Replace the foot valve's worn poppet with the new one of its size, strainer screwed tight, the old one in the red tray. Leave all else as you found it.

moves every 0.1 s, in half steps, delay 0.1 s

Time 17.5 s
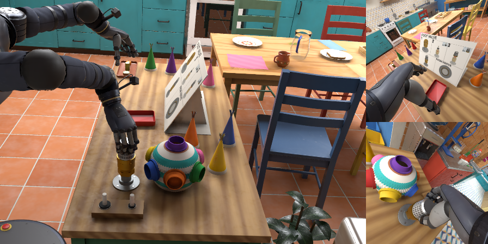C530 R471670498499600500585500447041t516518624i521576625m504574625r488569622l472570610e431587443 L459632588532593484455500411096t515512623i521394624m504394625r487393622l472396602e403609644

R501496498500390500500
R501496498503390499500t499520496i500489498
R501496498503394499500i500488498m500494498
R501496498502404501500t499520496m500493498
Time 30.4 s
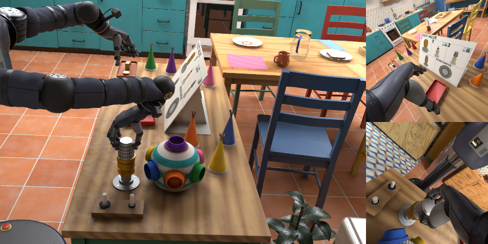C530 R471669497500600500404500472041t516519624i521575625m504575625r488569622l472571609e435607462 L459632588532593484455500410096t515512623i521394624m504394625r487393622l472396602e403609644

R497498501500390500500t500521495i499488498m500492498e501480504
R498498499498390499500t499520495i499489498
R498496499500390500500t499518496i499490498m501493498
R496498499501390498500
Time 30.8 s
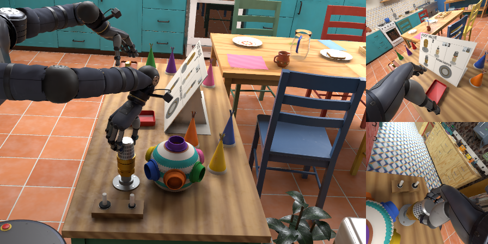C530 R471669498500600500456500410041t516519624i521575625m503575626r488569622l472571609e435601461 L459632588532593484455500410096t515512623i521394624m504394625r487393622l472396602e403609644

R496498499501390498500t499517496i500491498
R499496497500390500500
R499496497500390500500t498519496
R499496497500390500500t499521495i499490498
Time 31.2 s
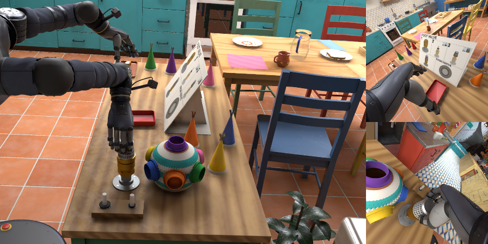C530 R471669498500600500538500407041t516518624i522575625m504575625r488569622l472571609e433593450 L459632588532593484455500410096t515512623i521394624m504394625r487393622l472396602e403609644

R499496497502390501500t499523495i499489498m500493498
R499496497502390501500
R498496495503390499500
R499496496503390499500
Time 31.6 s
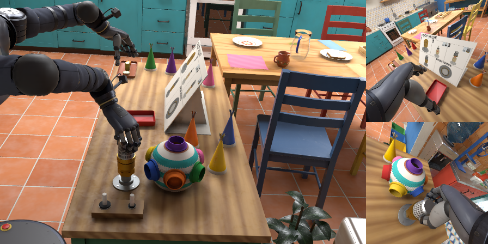C530 R471669498499600499594500466041t516518624i521575625m504575625r488569622l472571609e428588433 L459632588532593484455500411096t515512623i521394624m504394625r487393622l472396602e403609644

R499496496502392501500e462486418
R499496496503404499500
R499496496503416499500t498521495i499489498
R501496496502430501500
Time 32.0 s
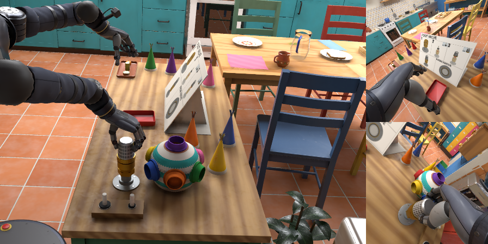C530 R471669498500600499588501547041t517519624i521576625m504575625r488569622l472571609e421585420 L459632588532593484455500411096t515512623i521394624m504394625r487393622l472396602e403608644

R501496496502462501500
R501494496503488499500
hold
hold
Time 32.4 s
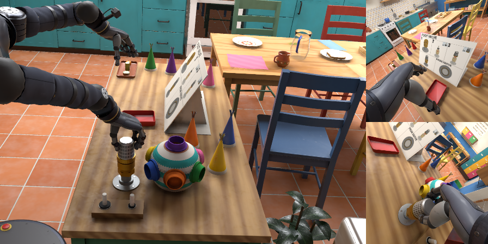C530 R471669498500600499578500562041t517519624i521576625m504575625r488569622l472571609e420584418 L459632588532593484455500410096t515512623i521394624m504394625r487393622l472396602e403608644

R501500498500500500500t496520495m501492498
hold
hold
hold
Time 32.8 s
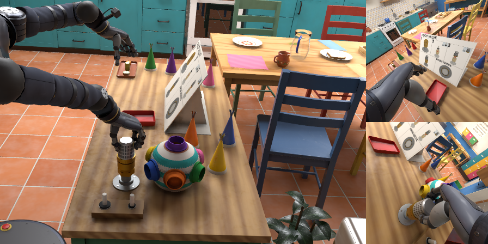C530 R471669498501600499578500562041t515519624i521576625m504576626r488569622l472571609e420584419 L459632588533593484455500410096t515512623i521394624m504394625r487393622l472396602e403608644

R501498496502504501500t498515497i500491499m500494499
R503496497504506501500t499505500i500497500m500498500
R503496497504514501500t500499500i500501500m500501500r500501500l500501500
R501496496502528501500t500498500i499502500m500502500r500503500l500503500
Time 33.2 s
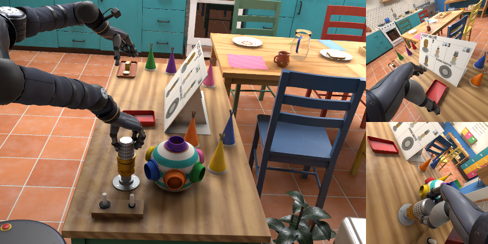C530 R471669498500600500580500560043t515518625i522576625m504576626r488569622l472571609e420584418 L459632588533593484455500410096t515512623i521394624m504394625r487393622l472396602e403608644

R501498498499560502500t500498500i499504500m500503500r500504500l500504500e511536504
R500500500500590500500t500497500i500503500m500503500r500504500l500504500
R499500502501604498500t500497500r500504500l500504500
R499498504501608498500i500500499r500508500l500508500
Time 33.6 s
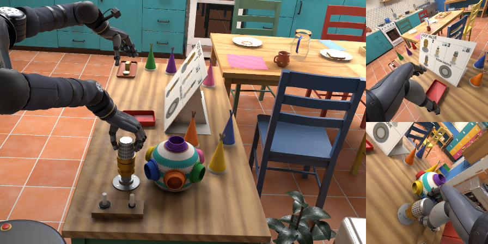C530 R471669497500600500600500503051t515514625i522580625m504580626r488574622l472576609e425591424 L459632588533593484455500411096t515512623i521394624m504394625r487393622l472396602e403608644

R499500504500610500500i500499500r500506500
R499502504500610500500
R497502501500610500500e527508595
R497502501499610502500
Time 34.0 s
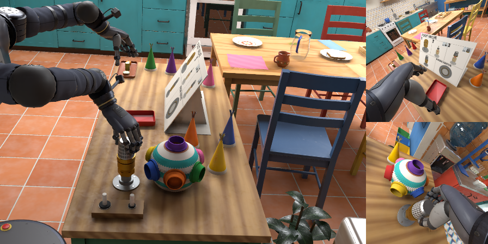C530 R471669497500600500570500428051t515513625i522579625m504580626r488580622l472582609e432594442 L459632588533593484455500410096t515512623i521394624m504394625r487393622l472396602e403608644

R499498502500610500500
R497502501500610500500e509514574
R497502501499608502500e504500570
R499498502500608500500e503510556
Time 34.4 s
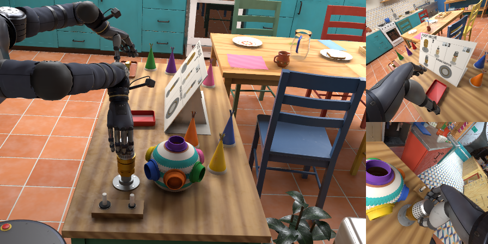C530 R471669497500600500503500400051t515513625i522579625m504580626r488580622l472583609e435597458 L459632588533593484455500410096t515512623i521394624m504394625r487393622l472396602e403608644

R499498502500608500500e502538535
R500502500500608500500
R501502496500608500500t500501500
R499502497500608500500e500520494
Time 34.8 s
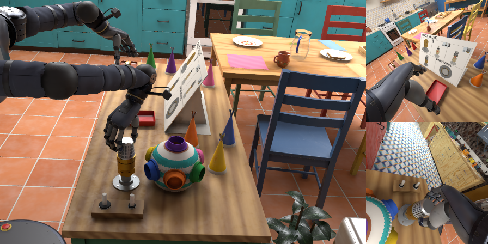C530 R471669498500600500422500438051t515513625i522579625m504580626r488580622l472583609e435605464 L459632588532593484455500410096t515512623i521394624m504394625r487393622l472396602e403608644

R499502497500608500500
R501500498501608498500e503504452
R501500498501608498500
R501500498500608500500
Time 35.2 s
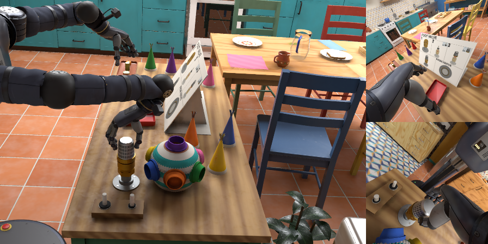C530 R471669498500600499400500506051t515514625i522579625m504580626r488580622l472583609e434607454 L459632588533593484455500410096t515512623i521394624m504394625r487393622l472396602e403609644

R501500498502608501500
R499498497503604499500
R498498499501566498500e479506424
R498498499501524498500
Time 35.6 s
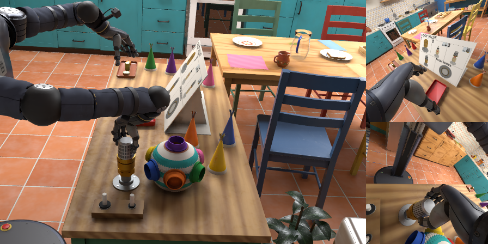C530 R471669497499600499433500574050t515514625i522579625m504580626r488580622l472583609e430607434 L459632588533593484455500411096t515512623i521394624m504394625r487393622l472396602e403609644

hold
hold
hold
hold
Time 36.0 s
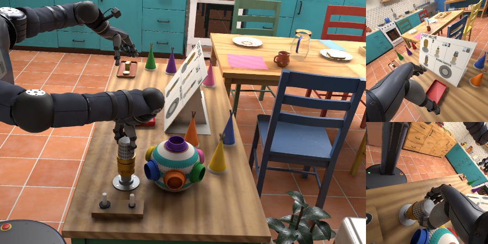C530 R471669498500600500436500577050t515514625i522579625m504580626r488580622l472583609e430608433 L459632588532593484455500410096t515512623i521394624m504394625r487393622l472396602e403609644

Rt500505500i499495500m500494500r500495500l501496500
R500500500500496500500
R500500500500488500500t500505500i500495500m500494500r500495500l500496500
R500500500500476500500t500501500i500499500m500499499r500494500l500494500
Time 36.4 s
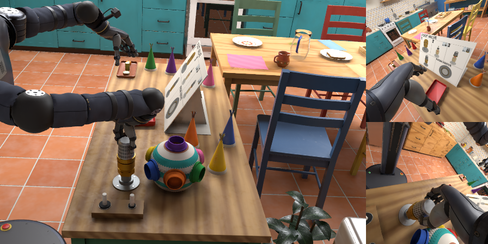C530 R471669498500600500434500575044t516517625i521577626m504576626r488576622l473579609e430608434 L459632588533593484455500410096t515512623i521394624m504394625r487393622l472396602e403609644

R500500500500442500500t500512498i500494499m500496498l500494500
R502500501500408500500t501524494i500488497m500493497
R502500501500394500500t501531491i500483496m500490497
R499498502498390499500t501528492i499484497
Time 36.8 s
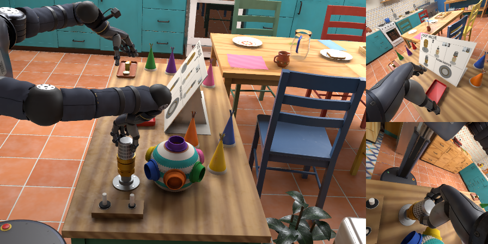C530 R471669497500600501406500533041t517520624i521576625m504576625r488571622l473573609e434608451 L459632588532593484455500410096t515512623i521394624m504394625r487393622l472396602e403609644

R497498501498390499500i499483497m501489498r500499500l500498500
R497498501500390500500t500526493i499484497m501490498
R497498501498390499500t499525493i500485497m501491498r500499500
R497498501498388499500t499523494i500487497m501492498e502486507
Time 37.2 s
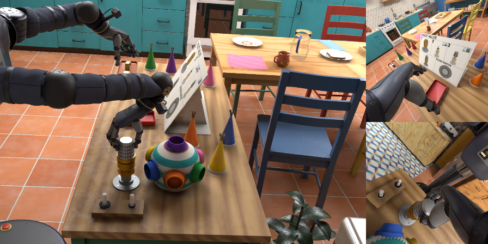C530 R471669498500600501417501444041t517519624i521575625m504575625r488570622l473571609e435605463 L459632588532593484455500410096t515512623i521394624m504394625r487393622l472396602e403609644

R497498501498388499500t499521495i499488498
R498496499500390500500t498519495i499489498m500493498
R496496499500390500500t498518496i499490498
R496496499500390500500
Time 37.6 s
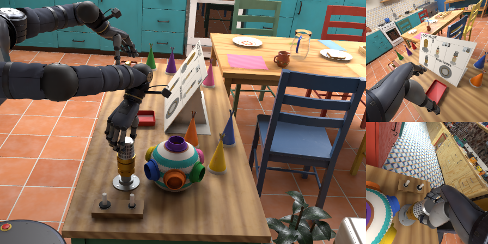C530 R471669498500600500486500401041t516519624i521575625m504575625r488569622l473571609e435599459 L459632588532593484455500410096t515512623i521394624m504394625r487393622l472396602e403609644

R497496497500390500500
R497496497500390500500t498519496m501494499
R497496497501390498500t498520496
R497496497501390498500
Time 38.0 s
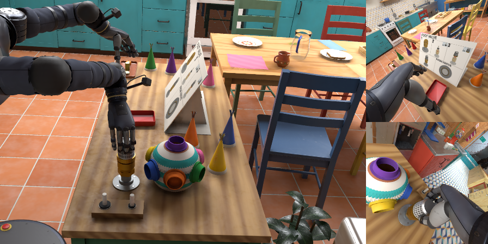C530 R471669498500600500564500423041t516518624i521575625m504575626r488569622l473571609e432591446 L459632588532593484455500410096t515512623i521394624m504394625r487393622l472396602e403609644

R498496495500390500500
R499496496500390500500
R499496496502390501500
R499496496503392499500
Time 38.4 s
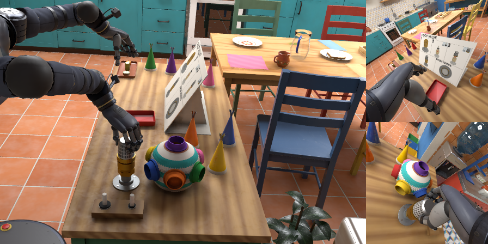C530 R471669498499600499600501496041t516518624i521575625m504575626r488569622l472571610e426588428 L459632588533593484455500411096t515512623i521394624m504394625r487393622l472396602e403609644

R499496496503402499500
R499496496502414501500e473478458
R501496496502430501500t497518496
R501496496503462499500
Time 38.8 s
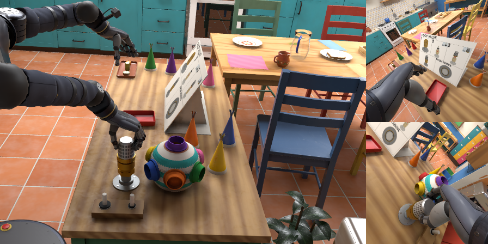C530 R471669498499600499585501553041t516519624i521576625m504576626r488569622l472571609e420584419 L459632588533593484455500411096t515512623i521394624m504394625r487393622l472396602e403608644

R501494496503488499500
R503496497
hold
R498500499500500500500
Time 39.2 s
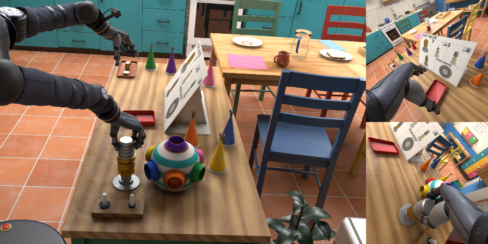C530 R471669498499600500579501562041t516519624i521576625m504576626r488569622l472571610e420584418 L459632588533593484455500410096t515512623i521394624m504394625r487393622l472396602e403608644

hold
hold
hold
hold
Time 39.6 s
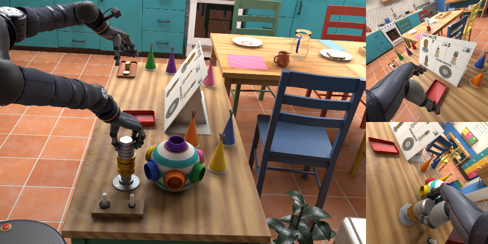C530 R470669498500600500579501562041t515519624i521576625m504576626r488569622l472571609e420584418 L459632588533593484455500410096t515512623i521394624m504394625r487393622l472396602e403608644

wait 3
R503498499500502500500t500515497i499491499
R503496497500504500500t500506499i500496499m500497499
R503496497500512500500t500499500i500501500m500501500l500501500
R503496497500528500500t500498500i500502500m500502500r500502500l500502500
R501498496500558500500t499498500i500503500m500503500r500504500l500504500e511536504
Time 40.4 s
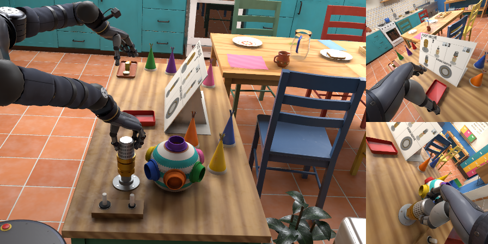C530 R471669498499600500583501556044t515517625i522577625m504577626r488569622l472571609e420585418 L459632588533593484455500410096t515512623i521394624m504394625r487393622l472396602e403608644

R500500500500588500500t499497500i500504500m500504500r500505500l500505500
R500500500501604498500t500497500r500504500
R499500504498608499500t500497500i500501500m500501500r500507500l500507500
R501500504498610499500t500499500i499499500r500506500l500506500
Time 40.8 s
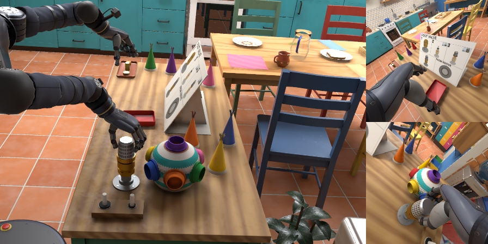C530 R471668497500600501600500492052t515514625i522581625m504581626r488575622l472577610e427592428 L459632588533593484455500410096t515512623i521394624m504394625r487393622l472396602e403608644

R499502504498610499500
R497502501499608502500e527514591
R497502501499608502500
R499500502497610501500e515520582
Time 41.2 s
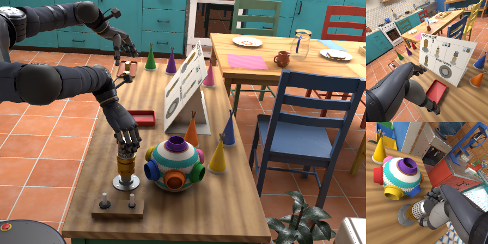C530 R471668497500600501562501421052t515513625i521580625m504581626r488580622l472582610e433596446 L459632588533593484455500410096t515512623i521394624m504394625r487393622l472396602e403608644

R497502501497610501500e509510576
R497500501499608502500e504496570
R499500502500608500500e501504556
R501498503501608498500e502536535
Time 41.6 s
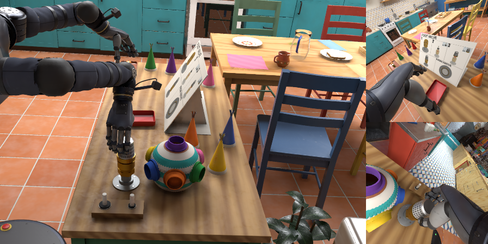C530 R471669498500600500472500404052t515513625i521580625m504581626r488580622l472582610e435597461 L459632588533593484455500410096t515512623i521394624m504394625r487393622l472396602e403608644

R500500500500608500500e503558514
R499502496499608502500
R499502496500606500500e502518494
R501502498500606500500e501498481
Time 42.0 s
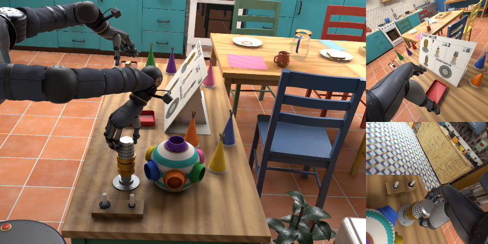C530 R471669498499600500415499447052t515513625i521580625m504581626r488580622l472582610e435606463 L459632588533593484455500410096t515512623i521394624m504394625r487393622l472396602e403609644

R500498500501608498500
R500500500501608498500
R499502497500608500500
R501500496500610500500
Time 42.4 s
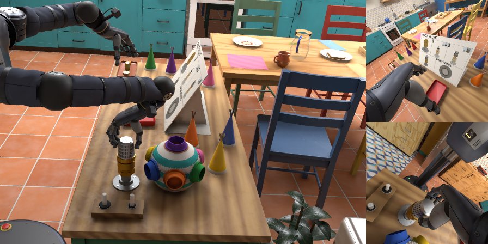C530 R471669498500600499407500535052t515513625i521580625m504581626r488580622l472582610e434607449 L459632588532593484455500410096t515512623i521394624m504394625r487393622l472396602e403608644

R501500498503604499500
R498498499503566499500
R497498501503524499500
hold
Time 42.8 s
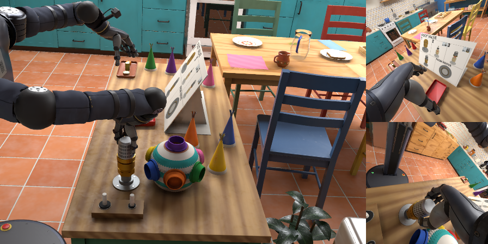C530 R471669497499600500436500576052t515513625i521580625m504581626r488580622l472582610e430606434 L459632588533593484455500411096t515512623i521394624m504394625r487393622l472396602e403608644

hold
L500500500
R499500497500500500500
Rt500509500i500493500m500492499r500492500l500494500
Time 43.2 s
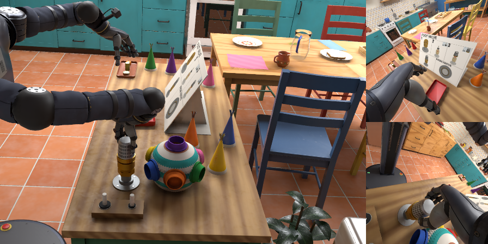C530 R471669498500600500436500577052t515513625i521580625m504581626r488580622l472582610e430606434 L459632588532593484455500410096t515512623i521394624m504394625r487393622l472396602e403608644

R499500497500498500500t501504500i500499500m500498499r500494500
R500498500500494500500t501513498i500494499m500496499r500494500l500494500
R500498500500486500500t502523495i500489498m500495499
R500498500500464500500t503531491i500483497m500492498
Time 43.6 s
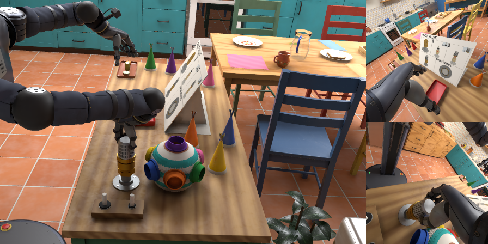C530 R471669497500600500433500575043t515518624i521577625m504577625r488573622l472575610e430606435 L459632588532593484455500410096t515512623i521394624m504394625r487393622l472396602e403608644

R497498501500426500500t502529492
R497498503498400499500t502530491i500481496m500490497r500498500l500498500
R497498503498392499500
R497496501500390500500m501490498
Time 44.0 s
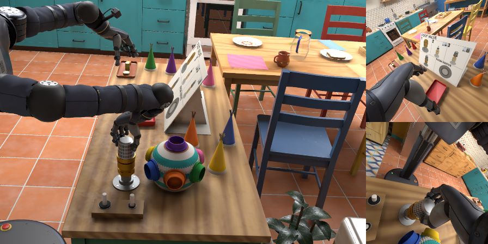C530 R471669498500600500403500526041t515520624i521576625m504576625r488571622l472574610e434607453 L459632588532593484455500410096t515512623i521394624m504394625r487393622l472396602e403608644

R496496499500388500500
R496496499498388499500e500492540 Le501500498
R496496499498390499500
R497496497498390499500e501484496
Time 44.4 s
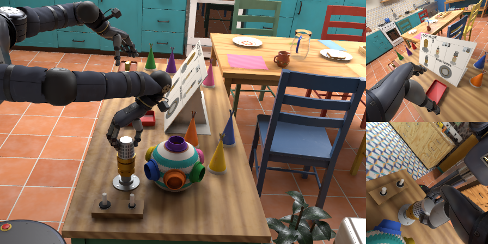C530 R471669498500600501416500446041t515519624i522576625m504575625r488571622l472573610e435605463 L459632588532593484455500410096t515512623i521394624m504394625r487393622l472396602e403608644

R497496497498390499500
R499494497498390499500
R499494496501390498500
R499494496501390498500
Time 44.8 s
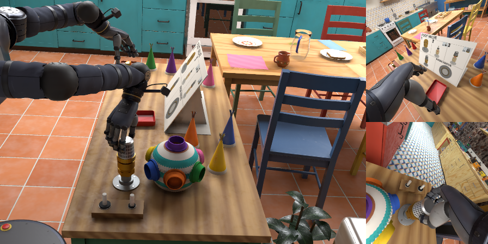C530 R471669498499600500484500401041t515519624i522576625m504575625r488571622l472573610e435599457 L459632588532593484455500410096t515512623i521394624m504394625r487393622l472396602e403608644

R499494496500390500500
R501494496500390500500
R501494496501390498500
R501494496501390498500
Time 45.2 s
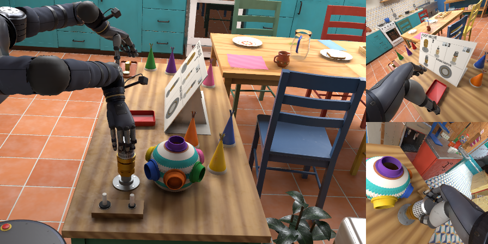C530 R471668498499600500562501422041t515519624i522576625m504575625r488571622l472573610e432591444 L459632588532593484455500411096t515512623i521394624m504394625r487393622l472396602e403608644

R501492496501390498500
R501492496503390499500
R501494498502390501500
R500496500502394501500
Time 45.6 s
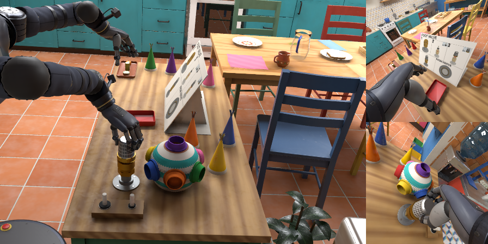C530 R471668498499600499600501493041t515520624i522576625m505576625r488571622l472573610e425587425 L459632588532593484455500411096t515512623i521394624m504394625r487393622l472396602e403608644

R500496500503406499500e467484445
R498496499503418499500
R499496502503442499500
R502496501503474499500
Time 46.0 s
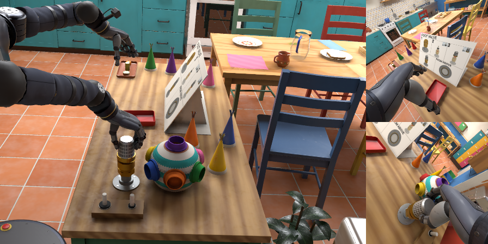C530 R471668497500600499582501557041t515520624i522576625m505576625r488571622l472573610e420584418 L459632588532593484455500410096t515512623i521394624m504394625r487393622l472396602e403608644

hold
Rt502526493i498484497m500492498
Rt501521495i498487498m500493498
Ri499487498
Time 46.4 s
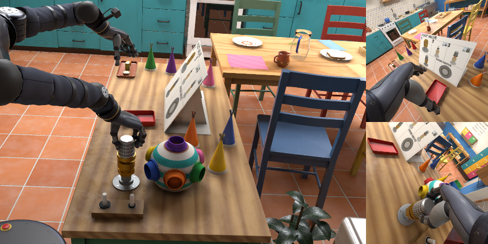C530 R471667498500600500579500562041t515520624i521577625m504576625r488571622l472573610e419584418 L459632588533593484455500410096t515512623i521394624m504394625r487393622l472396602e403608644

R499498502
hold
R499498502
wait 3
Lm500502500
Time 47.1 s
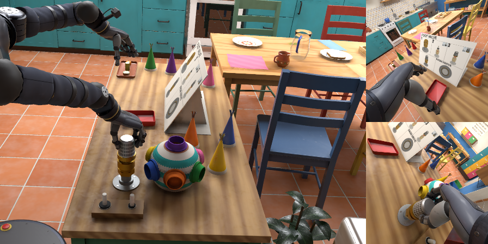C530 R471667498500600500579500561041t515520624i521577625m504576625r488571622l472573610e420584418 L459632588532593484455500410096t515512623i521394624m504394625r487393622l472396602e403608644

Li498500500m500519499r500511501l500502501
Li496500500m500544485r500542494l502524507
Li495500500m502554462r502563467l506554496
Lm502540457r503549448l507560468
Li498500500m502516470l505537455
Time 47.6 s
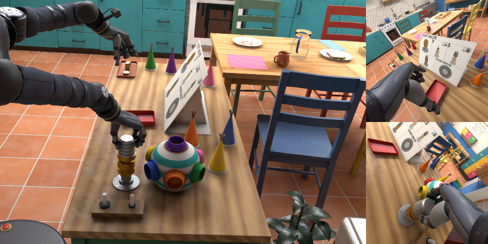C530 R471667498500600500579500562041t515520624i521577625m504576625r488571622l472573610e420584418 L459632588532593484455500410076t515512623i517395624m505448598r489451601l476439605e403608644

Lr501503481l501510466
Lm500501494l500500486
Lt500499500i500501500m500500496r500500495l500499494
R500484500 Lt500491501i500509501m500500497
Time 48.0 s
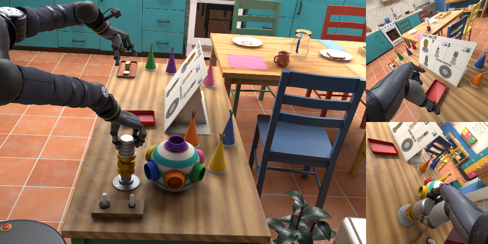C530 R471667498500600500579500562041t515520624i521577625m504576625r488571622l472573610e420584418 L459632588532593484455500410071t515512623i515395624m506456576r490460569l479462562e403608644

R503460499 Lt500486501i500512501
R503432497t501522495i499485498m501492498 Lt500485501i500515501
R499412496 Lt500487500i500514500
R492412476499506497500t501525493i499484496m500491497 L502498482500506500500t500487500i500513500
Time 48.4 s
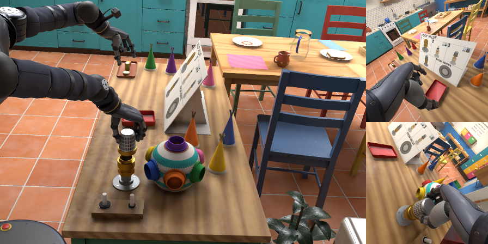C530 R472657497500600500579500561041t515520624i521577626m504576625r488571622l472573610e416577416 L459632588532593484455500410048t515497624i515411625m506456575r490460566l479461560e403608644

R485426448500516494500t502529492i499482496m500490497e447460457 L511498453498512499500t500487500i500512500e535496479
R480452420499522491500t502530491 L518496426498518499500t500498500i500502500e550478469
R475476404500526489500 L521494408500522500500t500492499i500509499m500500498r500499499l500500499e559466460
R473492399500528487500 L521494401499524497500t500499500i500504500m500500499r500499500l501500500e558452451
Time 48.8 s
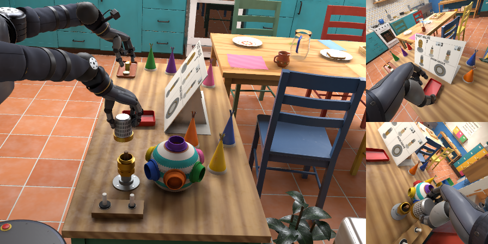C530 R467643482507600499587495548041t515520624i520576625m504576625r488571622l472573610e403571404 L462631573530593479444499417030t515485624i515423625m506456574r490460566l479461560e413604637

R472496401498530487500e428546423 L521496401499524497500t500497500m500500501e554446450
R472494402498530489500 L518496402498524499500t500498500i500501500m500500501e551446442
R472494401498528489500 L516496402498524499500t501486498i501513498m500500498r500500498l500500498e550464439
R474494401498528489500e418554445 L517498402499524497500t500498500i499500500m501500500r500501500l499500500e550486437
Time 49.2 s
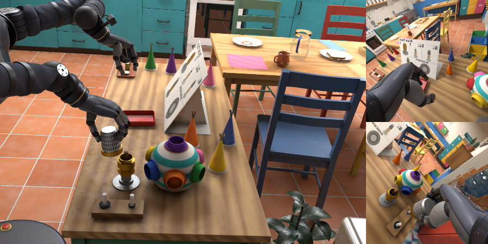C530 R462642462515599497594487531041t515520624i520577625m504576625r488571622l472573610e385581389 L466631554527593474432499427024t515481624i516427625m506456574r490459566l479461560e424594625

R474496401498530489500e416566450 L517502402497524497500t500494499i500505499m500500499r500500499l500500499e548500437
R472496401498530489500e411560459 L515508401496524499500t499505501i499494501m500500502r500500501l500500501e542504437
R472494401498528487500e409554469 L513514400496524499500e536506436
R473494403498528487500 L510522403498524499500m500500501e535510434
